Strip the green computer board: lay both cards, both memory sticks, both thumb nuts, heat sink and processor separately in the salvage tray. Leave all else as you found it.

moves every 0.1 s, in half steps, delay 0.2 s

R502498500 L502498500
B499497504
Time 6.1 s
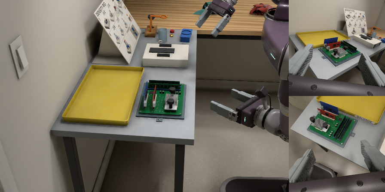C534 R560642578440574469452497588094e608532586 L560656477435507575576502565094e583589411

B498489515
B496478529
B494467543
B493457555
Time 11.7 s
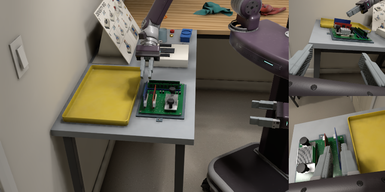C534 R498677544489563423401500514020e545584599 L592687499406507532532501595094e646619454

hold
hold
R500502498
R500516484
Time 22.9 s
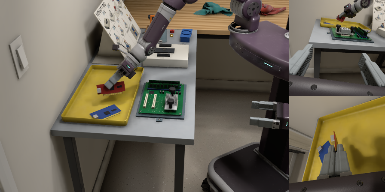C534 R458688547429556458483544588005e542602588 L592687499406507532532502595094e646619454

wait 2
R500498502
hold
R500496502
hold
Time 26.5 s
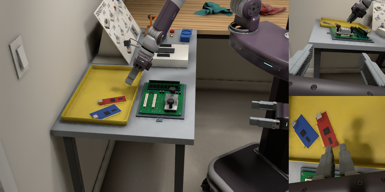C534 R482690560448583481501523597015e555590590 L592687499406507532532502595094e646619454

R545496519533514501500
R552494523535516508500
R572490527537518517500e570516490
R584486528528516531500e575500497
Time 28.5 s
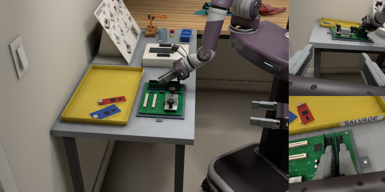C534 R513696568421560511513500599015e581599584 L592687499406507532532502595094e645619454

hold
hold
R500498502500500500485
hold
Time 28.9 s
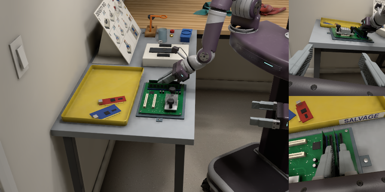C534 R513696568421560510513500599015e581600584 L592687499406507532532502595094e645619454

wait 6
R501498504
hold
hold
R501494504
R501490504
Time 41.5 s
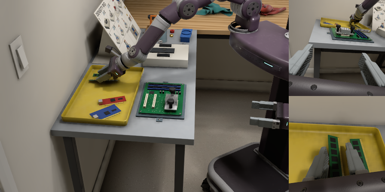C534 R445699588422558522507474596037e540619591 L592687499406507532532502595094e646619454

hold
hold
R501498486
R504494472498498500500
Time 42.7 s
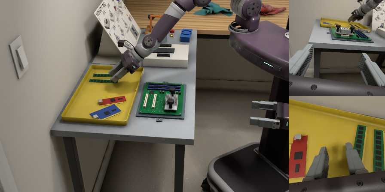C534 R468690569432570479462490592037e559608597 L592687499406507532532502595094e646619454

R605486449503456462500
R604486450507460461500
R605488455515464460500
R609488458522466460500
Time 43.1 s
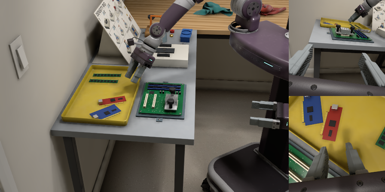C534 R487688559456583466439500579037e566599598 L592687499406507532532502595094e645619454

R608488462530470462500
R605490465535474465500
R600492468538478470500
R593492471540482477500
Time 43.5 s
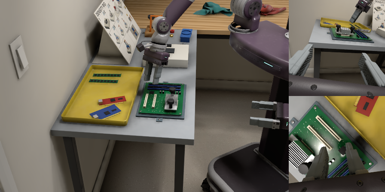C534 R509686550486596478424504564037e567590590 L592687499406507532532502595094e645619454

R573498478532488485500
R551502483519494490500
R529502492508498494500
hold
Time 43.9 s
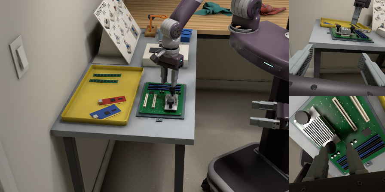C534 R524685545499600499418500558037e570589582 L592687499406507532532501595094e645619454

hold
R501500502500500500500
hold
hold
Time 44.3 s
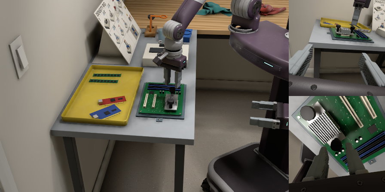C534 R525685544500600500418500557037e570589581 L592687499406507532532502595094e645619454

R502510500
R502522500
R500526500
R500520502
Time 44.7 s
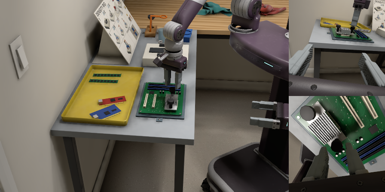C534 R525688544500600500418500557037e569590580 L592687499406507532532502595094e646619454

R501514502
R501506502
R501502502
hold
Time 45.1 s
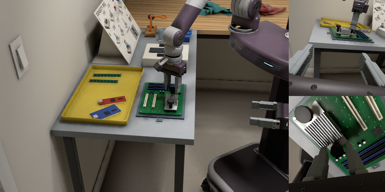C534 R525691544500600500418500557037e568592580 L592687499406507532532502595094e646619454

hold
R500498502500498500463
hold
hold
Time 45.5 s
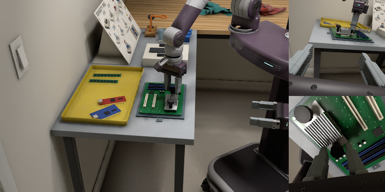C534 R525692544500600500418500557025e568592580 L592687499406507532532502595094e646619454

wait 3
R502498500500452500500
R502498500500402500500
R502498500500380500500
R502498500500378500500
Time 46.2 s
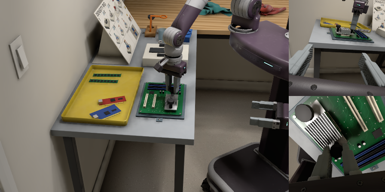C534 R525692544500600500404500527024e568592580 L592687499406507532532502595094e645619454

R504496501500378500500
R504496501500376500500
R506496501500376500500
R506496501500378500500
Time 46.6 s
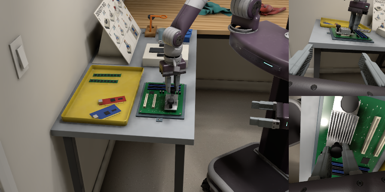C534 R525692544500600500412500452024e568591579 L592687499406507532532502595094e646619454

R506496501500376500500
R508496502500376500500
R507496504500378500500
R507496504502378499500
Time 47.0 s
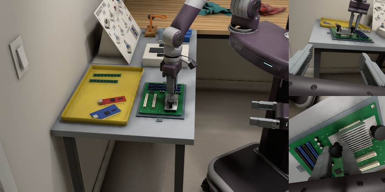C534 R525691544499600500482500402024e568591579 L592687499406507532532502595094e646619454

R507496504502378499500
R507494506502378499500
R507494506502376499500
R506494508502376500500
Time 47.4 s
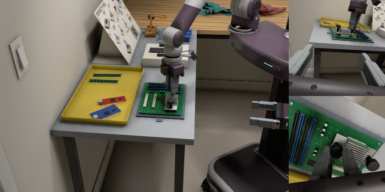C534 R525691543500600499573500431024e568590579 L592687499406507532532501595094e646619454

R506494508502378500500
R504494507504378501500e502502499
R504494507504380501500
R504494507501378502500
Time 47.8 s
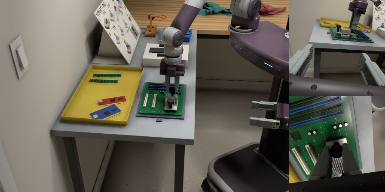C534 R525691543500600499600500503024e567590579 L592687499406507532532501595094e646619454

R503494507501378502500
R503494507501378502500
R501492506501376502500
R501492506502376500500
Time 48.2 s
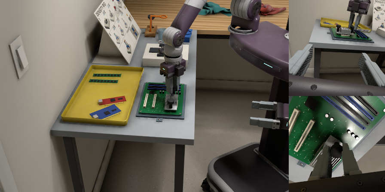C534 R525691543500600500553500585024e567590579 L592687499406507532532502595094e646619454

R501492506500378500500
R501492504500386500500
R501492504500426500500
R501492504500472502500
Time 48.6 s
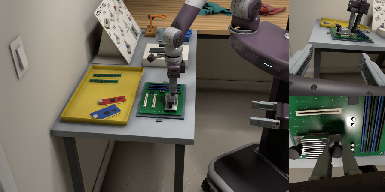C534 R525691544500600500478500598024e567589579 L592687499406507532532501595094e646619454

Re505508505
hold
hold
R501494502500550500510
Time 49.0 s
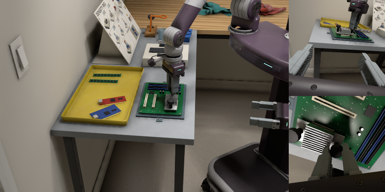C534 R525691544500600500457500590024e568590579 L592687499406507532532501595094e646619454

R501494502500600500500
R501496502500620500500
R500500502500620500500
R500500502500622500500
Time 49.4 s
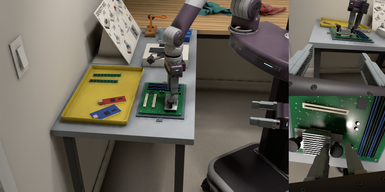C534 R526691544500600500512500599034e568589579 L592687499406507532532502595094e646619454

R500500502500622500500
R501500502500622500500
R501498504498622500500
R501498504498622500500
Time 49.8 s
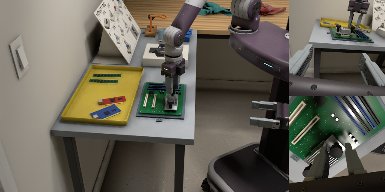C534 R525691544500600500585500553034e567589578 L592687499406507532532502595094e645619454

R501498502498622500500
R501500502500622498500
R501500502500624498500
R500500502500622500500
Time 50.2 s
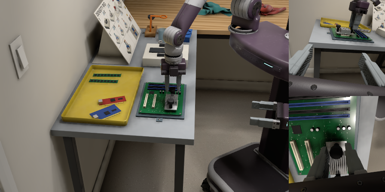C534 R525691544500600500598500478034e567589578 L592687499406507532532502595094e646619454

R500498502500620502500
R501498502498622500500
R501498502498624500500
R501498502498622500500
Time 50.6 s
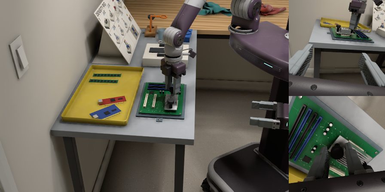C534 R525691544500600500545501411034e567589578 L592687499406507532532502595094e646619454

R501498502500620500500
R500498502500622500500
R500498502500622500500
R500500502498620500500
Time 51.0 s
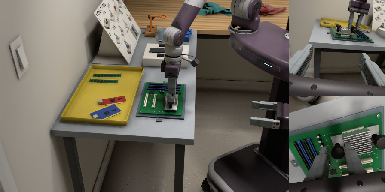C534 R525691544500600500458500409034e566588578 L592687499406507532532502595094e646619454

R501500502498622500500
R501500502500622500500
R501498502500622500500
R501498502500622500500
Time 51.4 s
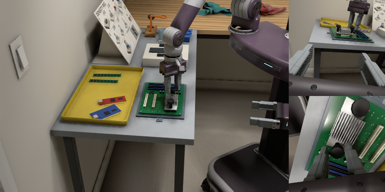C534 R525691544500600500403500475034e566588578 L592687499406507532532502595094e646619454

R501498502500612502466
R501498502500574500500
hold
R501498502500504500500
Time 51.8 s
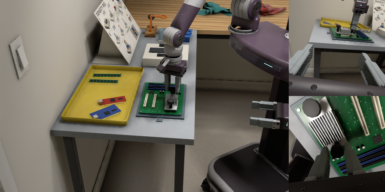C534 R525691544500600500418500558024e566588578 L592687499406507532532502595094e646619454

R501498502500492500500
R501498502500450500500
R501498502500404500500
R502498500500382500500
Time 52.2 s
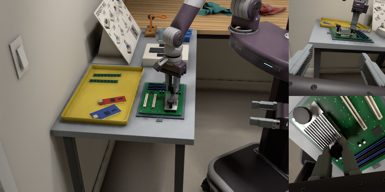C534 R525691544500600500412500547024e566588578 L592687499406507532532502595094e646619454

R504498501500380500500
R504496501500378500500
R504496501500378500500
R506496501500378500500
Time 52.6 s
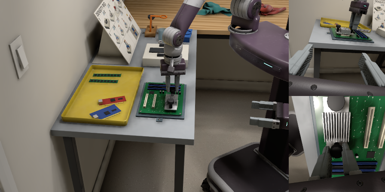C534 R525691544500600500407500463024e566588578 L592687499406507532532502595094e646619454

R506496501500378500500
R506496501500376500500
R505496503500376500500
R507496504500378500500
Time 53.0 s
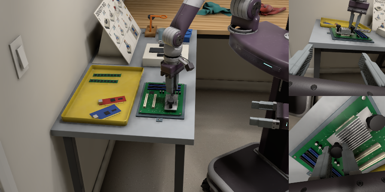C534 R525691544500600500459500409024e566587577 L592687499406507532532502595094e646619454

R507496504500378498500
R507494504502378499500
R507494506502378499500
R507494506502380499500
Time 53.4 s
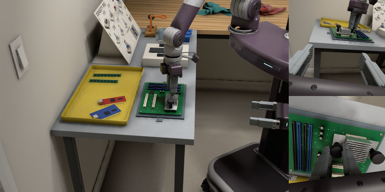C534 R525691543499600499556500417024e566587577 L592687499406507532532502595094e646619454

R507494506502378500500
R504494507502378500500
R504494507502378500500
R504494507504378501500
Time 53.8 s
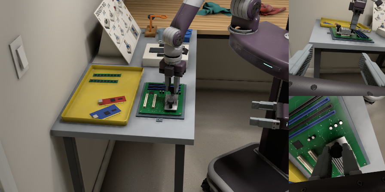C534 R525691543500600499600500490024e565586577 L592687499406507532532501595094e646619454

R504494507501380502500
R503494507501378502500
R503492507501376502500
R503492507501376502500
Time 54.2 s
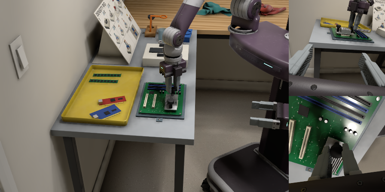C534 R525691543500600499571500571024e565586577 L592687499406507532532501595094e646619454

R501492506500378500500
R501492504500378500500
R501492504500386502500
R501492504500426502500
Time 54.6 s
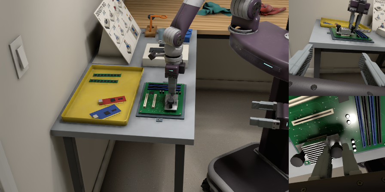C534 R525691544500600500489500599024e565586577 L592687499406507532532502595094e646619454

hold
R501492502500496500500
hold
hold
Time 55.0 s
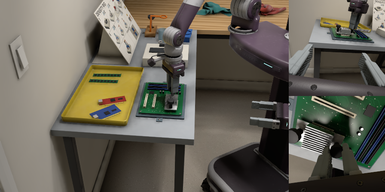C534 R525691544500600500458500591024e565586577 L592687499406507532532502595094e646619454

R501494502500550500510
R501494502500600500500
R501496502500622500500
R500500502500622500500
